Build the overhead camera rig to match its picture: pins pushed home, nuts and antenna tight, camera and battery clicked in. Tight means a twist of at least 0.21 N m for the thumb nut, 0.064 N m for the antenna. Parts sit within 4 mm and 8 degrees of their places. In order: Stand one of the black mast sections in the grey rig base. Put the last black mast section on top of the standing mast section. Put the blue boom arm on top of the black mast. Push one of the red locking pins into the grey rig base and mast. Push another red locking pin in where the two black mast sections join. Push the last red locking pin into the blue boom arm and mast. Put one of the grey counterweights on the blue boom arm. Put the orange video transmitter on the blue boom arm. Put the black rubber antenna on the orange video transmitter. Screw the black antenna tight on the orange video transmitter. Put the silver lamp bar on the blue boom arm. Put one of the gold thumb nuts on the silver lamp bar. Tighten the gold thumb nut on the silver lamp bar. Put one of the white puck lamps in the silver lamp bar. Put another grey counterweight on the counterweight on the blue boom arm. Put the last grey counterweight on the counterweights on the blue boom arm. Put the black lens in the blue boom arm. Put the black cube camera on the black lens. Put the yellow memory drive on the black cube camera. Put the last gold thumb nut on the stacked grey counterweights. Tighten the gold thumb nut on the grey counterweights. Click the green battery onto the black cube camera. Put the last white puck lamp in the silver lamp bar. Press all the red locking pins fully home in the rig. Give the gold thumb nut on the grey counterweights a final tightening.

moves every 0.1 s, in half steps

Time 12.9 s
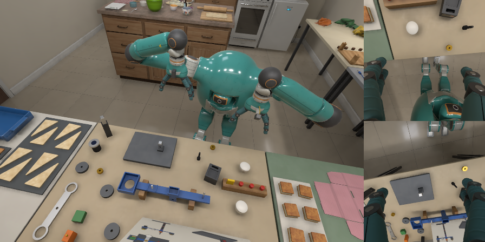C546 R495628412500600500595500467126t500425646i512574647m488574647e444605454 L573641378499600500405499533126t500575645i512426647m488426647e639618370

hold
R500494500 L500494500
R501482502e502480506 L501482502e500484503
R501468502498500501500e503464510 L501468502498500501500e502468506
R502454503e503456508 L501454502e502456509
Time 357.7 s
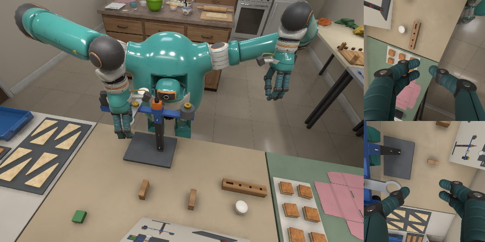C546 R456609339502600500507500400052t500465646i512534646m488534647e396551384 L577595372501598479493521598015t500516645i512484647m488484647e619573436

R416576438500508503500e464538492
R424586445500508500500e469542488
R429594448500508500500e472544486
R433602450498508501500e477548482
R434604452498508501500e481550482
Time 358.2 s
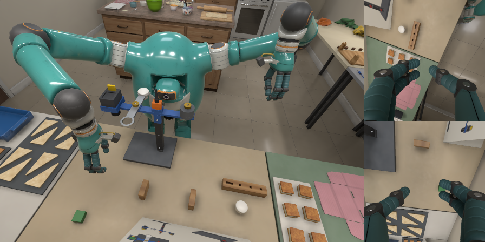C546 R435633324501600501499501400052t500465646i512534646m488534647e388563380 L577596372501598480493520598015t500516645i512484647m488484647e619573435

R434598452498506501500
R435600453498506501500
R435604453500508500500
R437602452500508500500e500558477
R434602452498506501500e506562475
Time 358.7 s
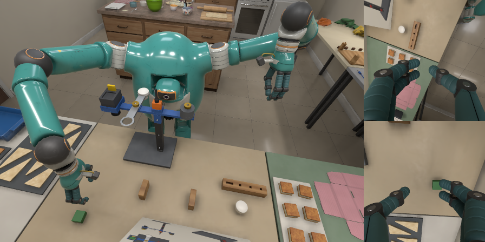C546 R418661311501600501492501400052t500465646i512534646m488534647e386579373 L577595372501598479493521598015t500516645i512484647m488484647e619573435

R438600454498506501500e509568476
R446598461497506500500e512572476
R459594468498506501500e517570480
R477574480e515554486
R492558493e511538492
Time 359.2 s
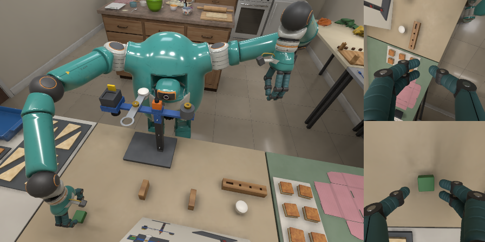C546 R405686301500600501487501401052t500465646i512534646m488534647e390597367 L577595372501598479493521598015t500516645i512484647m488484647e619573435

R500528500
R502506499
R501502502
hold
R497502500
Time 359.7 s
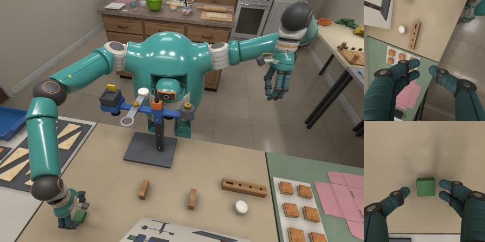C546 R405689301500600500487500401052t500465646i512534646m488534647e391599367 L577595372501598479493521598015t500516645i512484647m488484647e619573435

R490514500
R486528501499498498500t500504500i500496500m500496500
R489534498t500505500i500495500m500495500
R494532499t500505500m500495500
R500520500t500505500i500495500m500495500
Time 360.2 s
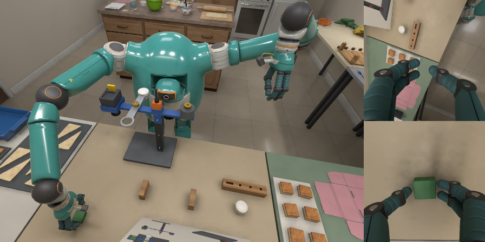C546 R402696301500600500488500401044t500469646i512530647m488530647e391604367 L577595372501598479493521598015t500516645i512484647m488484647e619573435

Rt500505500i500495500m500495500
Rt500505500i500495500m500495500
Rt500501500i500495500m500495500
Rt500506498i500496499m500496499
Rt500513496i500492498m500492498
R500496500t500518494i500489497m500488497
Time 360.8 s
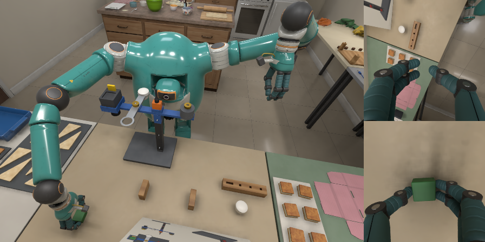C546 R403697301500600500488500401036t500473645i512526647m488526647e391605367 L577595372501598479493521598015t500516645i512484647m488484647e619573435

R500472500m500488496
R501446502500498500500t500517494i500487496m500487496
R504426512500492500500t500517495e481442514
R507416522500484500500e474432522
R509402536500474500500e464426532
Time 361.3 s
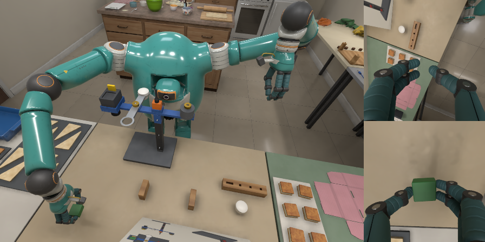C546 R403682304500600499495499400035t500474645i512526646m488526647e386593370 L577595372501598479493521598015t500516645i512484647m488484647e619573436

R515396546503468500500e461426541
R517388552502464499500e462428546
R518386554500462500500e466434548
R518384554501462502500e470440550
R518386554503462500500e475448546
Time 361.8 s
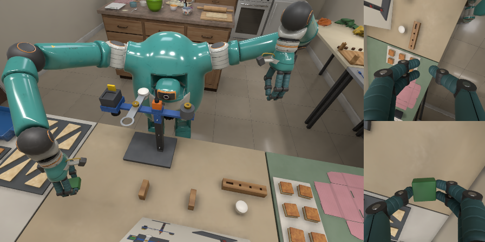C546 R408652317500600499527499404035t500474645i512526646m488526647e376574382 L577595372501598479493521598015t500516645i512484647m488484647e619573436

R518386554503462500500e478456544
R518384554502462499500e482458543
R519382556502460499500
R519386556503460500500
R521390562501460502500
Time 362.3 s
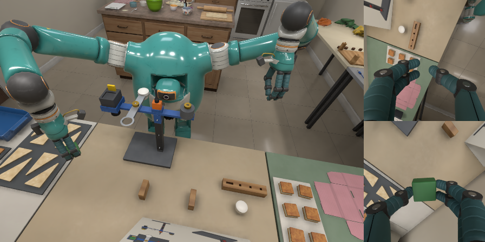C546 R413622332501600500560499420035t500474645i512526646m488526647e371564394 L577595372501598479493521598015t500516645i512484647m488484647e619573435

R524396569501460502500
R528406581503458500500e490472540
R531418592503456500500e490474540
R534438602502456499500e487484540
R536460613502458499500e484492542
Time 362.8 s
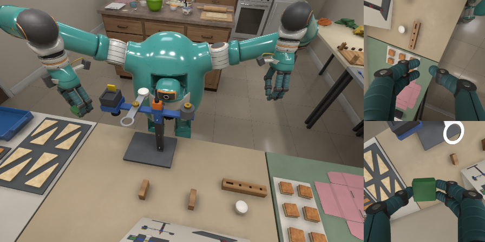C546 R420598355500600500586500449035t500474645i512526646m488526647e368558405 L577595372501598479493521598015t500516645i512484647m488484647e619573436

R538480619503460500500
R540496617503462500500
R537510610502466499500
R531526592502470499500
R518538554
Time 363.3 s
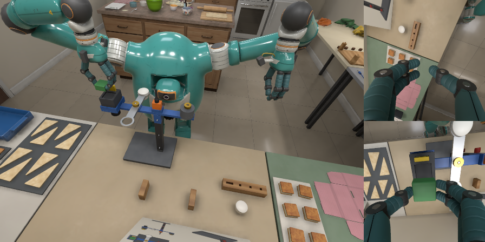C546 R429599384500600499598500480035t500474645i512526646m488526647e363558413 L577595372501598479493521598015t500516645i512484647m488484647e619573435

R507542520504494499500
R501530502
R502510499502500499500
hold
hold
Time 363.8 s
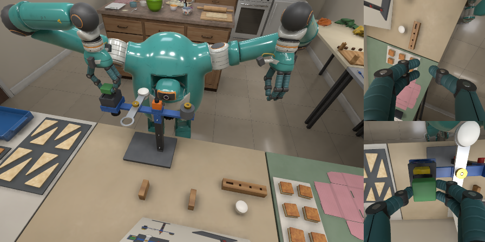C546 R430604387500600501599500483035t500474645i512526646m488526647e362559414 L577595372501598479493521598015t500516645i512484647m488484647e619573435

hold
hold
R500500497
R500500497
hold
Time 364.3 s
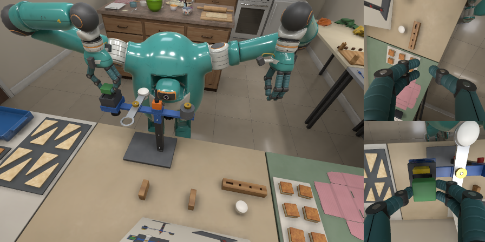C546 R430604386500600501598500483035t500474645i512526646m488526647e362559413 L577595372501598479493521598015t500516645i512484647m488484647e619573435

hold
R497512500500500497500
R493524500
R493526500500502497500
R497520500e496502508
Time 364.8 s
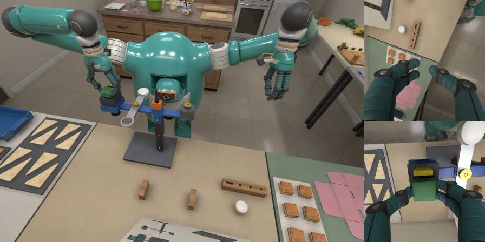C546 R429609386502600501598498482035t500474645i512526646m488526647e361562414 L577595372501598479493521598015t500516645i512484647m488484647e619573435

R499516498
R498514501
R498512501
hold
hold
hold
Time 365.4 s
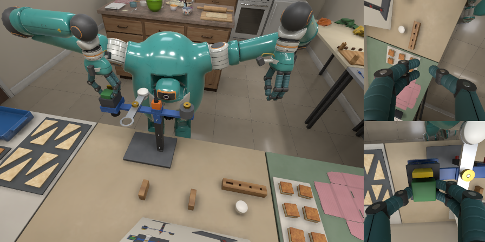C546 R429611386502600501598498482035t500474645i512525646m488525646e360562415 L577595372501598479493521598015t500516645i512484647m488484647e619573436

Rt500509498i500494499m500494499
R502500499t500501500i500499500m500499500
Rt500499500i500502500m500502500
R502498499t500498500i500503500m500503500
Rt500497500i500504500m500504500
hold
Rt500497500
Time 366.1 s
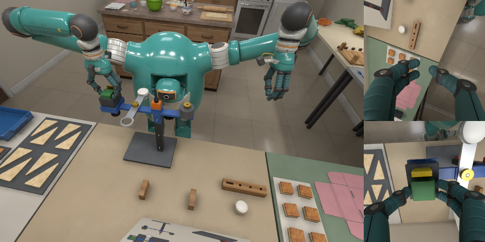C546 R429611386502600501598498482044t500469646i512529646m488529647e360562415 L577595372501598479493521598015t500516645i512484647m488484647e619573436

Ri500502500m500502500
Ri500501500
Ri500501500
R498500501
R500500503
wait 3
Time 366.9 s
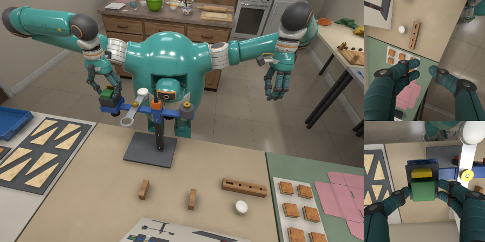C546 R429611387502600501598498482046t500468646i512531646m488531647e360562415 L577595372501598479493521598015t500516645i512484647m488484647e619573436

R499472498 L482522486503500500500t500509501i500492500m500491500
R496442495500502500500 L463544470503498500500t500517501i500483500m500483500
R485428484496512501500 L445564456504496502500t500519500i500481499m500481499
R469426468490522500500 L433578447506496501500i500486500
R442444446486536498500 L428586444506498501500m500493500
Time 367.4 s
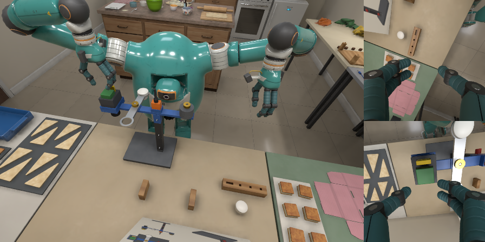C546 R426597383502600497596497474046t500468646i512531646m488531647e361560416 L567608364501599483491517598051t500535646i512467647m488467646e616575423

R421470424483548498500 L429588441507496502500i500497500m500497500
R413494417480548497500 L436590438507496502500
R420508423482544496500 L447592432506496501500
R437510439485534496500 L463594427504496502500e464538432
R458508457489524498500 L478596424505496504500
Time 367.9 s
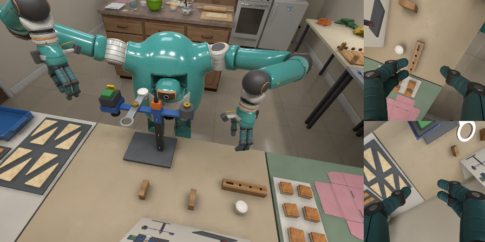C546 R406594363502598482579487440046t500468646i512531646m488531647e356567421 L551633346501599490487510599056t500537645i512464647m488464647e607585400

R478506477 L496594421507496502500
R494504492497504500500 L511594417506496501500
L525592416504496499500
L537590415504496499500
R500500500 L542588416506496501500
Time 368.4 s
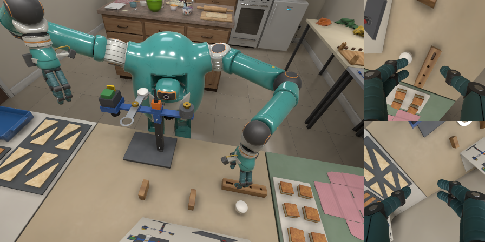C546 R403595360502598479575485436046t500468646i512531646m488531647e355568422 L555658324500600497483503598056t500537645i512464647m488464647e598599387

L545586419506498501500
L540586430503498500500
L531582447502498499500e454540472
L517568470
L508550487
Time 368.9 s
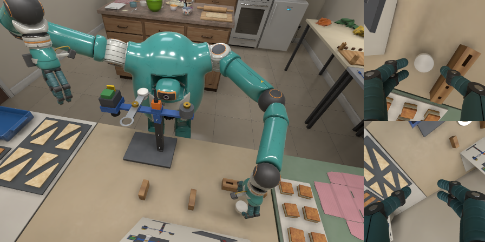C546 R403595360502598479575485436046t500468646i512531646m488531647e355568422 L563680308500600501481499598056t500537645i512464647m488464647e585611378

L503526498
hold
hold
hold
hold
L503500500
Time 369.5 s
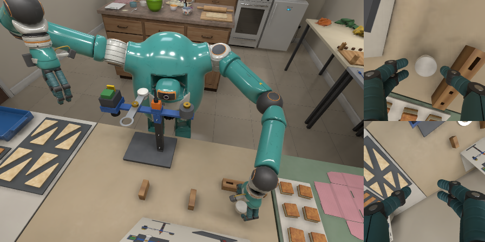C546 R403595360502598479575485436046t500468646i512531646m488531647e355568422 L563683308500600500481500598056t500537645i512464647m488464647e585613379

hold
hold
hold
L505512506
L508524511t500496500i500504500m500504500
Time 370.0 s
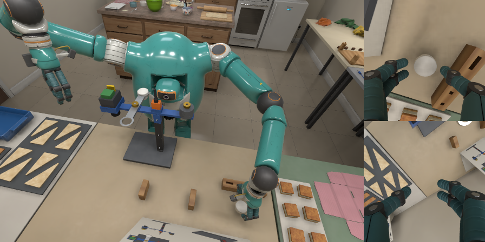C546 R403595360502598479575485436046t500468646i512531646m488531647e355568422 L564685309500600500481500598056t500537645i512464647m488464647e586613379

L507532510t500495500i500505500m500505500
L504528502i500505500m500505500
L500518500t500495500i500505500m500505500
Lt500495500i500505500m500505500
Lt500495500i500505500m500505500
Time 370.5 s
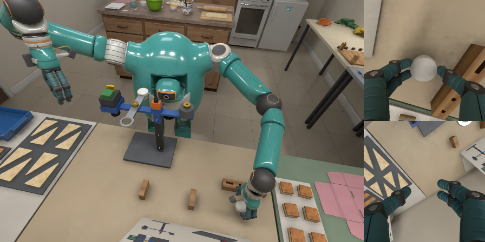C546 R403595360502598479575485436046t500468646i512531646m488531647e355568422 L565690309500600500481500598042t500530645i512471647m488471647e586616380

Lt500500501i500505500m500501500
Lt500497499i500503499m500503499
Lt500490497i500507498m500507498
L500498500t500483495i500511497m500511497
L500478500t500483495i500512497m500512497
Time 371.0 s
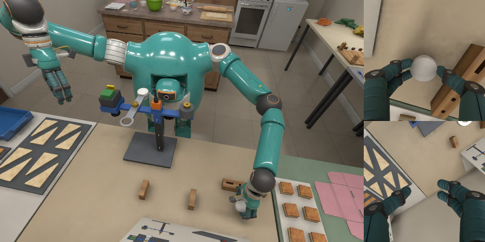C546 R403595360502598479575485436046t500468646i512531646m488531647e355568422 L565689309500600500481500598039t500528645i512472647m488472646e586616380

L500456500t500483495i500513497m500513497
L502440499
L502436499
L500432500e506460501
R500500500 L500430500e506460501
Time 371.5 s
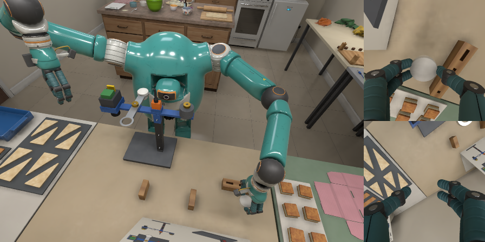C546 R403595360502598479575485436046t500468646i512531646m488531647e355568422 L565673309500600500481500598039t500528645i512472647m488472646e589608380

L499442498e503468500
L500462500
L502478499
hold
L500500500
hold
B499500500
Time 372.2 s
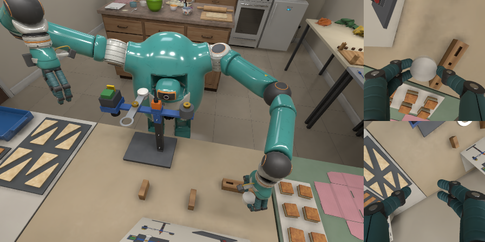C546 R403595360502598479575485436046t500468646i512531646m488531647e355568422 L565665309500600500481500598039t500528645i512472647m488472646e589603380

B493497495
B481492485
R496500505500500500500 B467487474
B456483465
R496498511 B448480459
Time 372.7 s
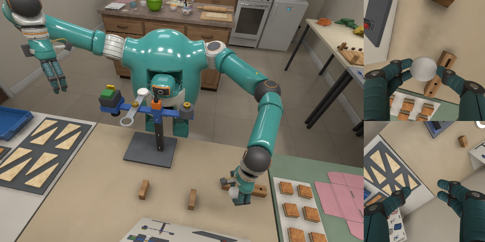C546 R391595378500598480571486431046t500468646i512531646m488531647e348568443 L549665316500600500488500599039t500528645i512472647m488472646e578603385

B444479457
B444479456
B448480459
B456483465
B466487473
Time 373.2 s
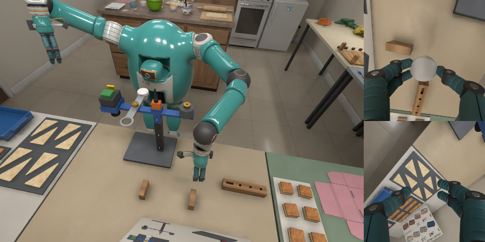C546 R369595423497598479559485421046t500468646i512531646m488531647e337568492 L516665337500600500503500600039t500528645i512472647m488472646e555603400

B479492483
hold
hold
hold
hold
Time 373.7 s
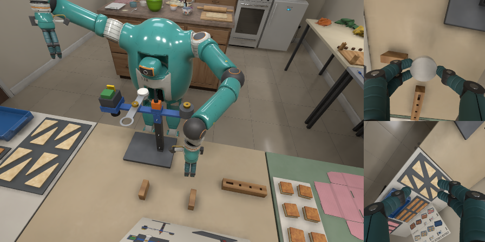C546 R367595429496598480557486419046t500468646i512531646m488531647e336568501 L511666340500600500506500600039t500528645i512472647m488472646e552603403

hold
hold
hold
hold
hold
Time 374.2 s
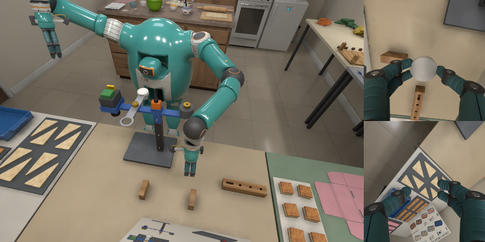C546 R366595430496598480557485419046t500468646i512531646m488531647e336568502 L511665340500600500506500600039t500528645i512472647m488472646e552603403

hold
L486470505500496500500
L474440509500492500500
L460412513500490500500
L452400519500488500500
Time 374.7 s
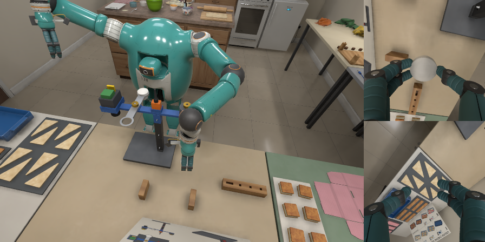C546 R367595430496598480557485419046t500468646i512531646m488531647e336568502 L506654342500600500501500600039t500528645i512472647m488472646e550598403

L446390521500486500500
L447390519500484500500e463442497
L446390518500484500500e457440499
L443390520500486500500e448442501
L437396522500486500500
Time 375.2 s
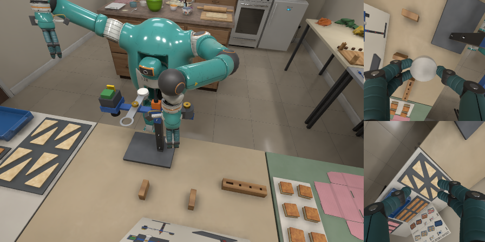C546 R366595430496598480557485419046t500468646i512531646m488531647e336568502 L491625348500600500488500599039t500528645i512472647m488472646e540583402

L431398524500484500500
L422414529502484499500
L409426533500484500500
L396452538499484498500
L388476541499484498500
